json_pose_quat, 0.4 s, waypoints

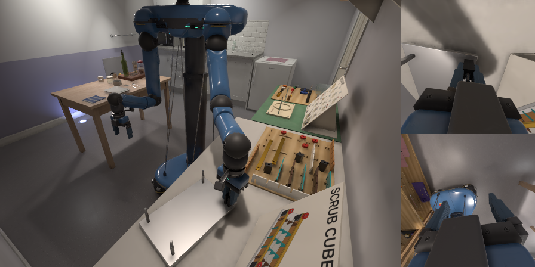R 395 -237 800, 0 0 -100, 0 -100 0, 94. L 633 494 868, 1 0 -100, 38 93 1, 23. Base. Camera 1072 574 1400, -78 -34 -53, -41 91 1
{"right": {"position": [0.395, -0.237, 0.800], "rotation": [0.000, 1.000, 0.000, 0.002], "gripper": 0.094}, "left": {"position": [0.633, 0.494, 0.868], "rotation": [0.003, 0.193, 0.981, 0.003], "gripper": 0.023}, "base": [0.000, 0.000, 0.000]}

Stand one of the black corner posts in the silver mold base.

{"right": {"position": [0.396, -0.237, 0.800]}, "left": {"position": [0.633, 0.494, 0.866], "gripper": 0.038}}
